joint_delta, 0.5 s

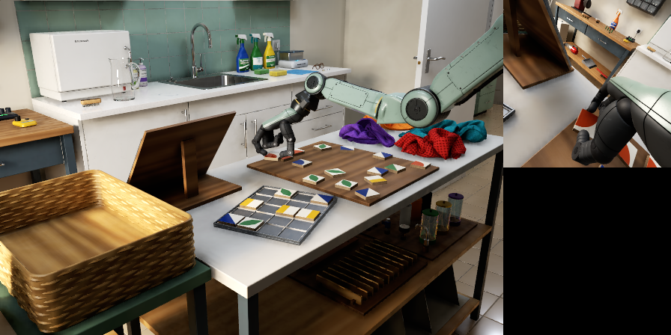R joints -13 38 62 25 -69 -20, 745 273 51, -13 18 -98, 81 58 0, 25, tips 23 25 129, 22 86 131, 8 53 80, -14 49 72. Torso joints 673. Base. Camera -402 1029 488, 82 -48 -32, -51 -86 -2

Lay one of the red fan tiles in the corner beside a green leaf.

R428412666323502805485t500505498i501491497m500501496r500501496 B500500500
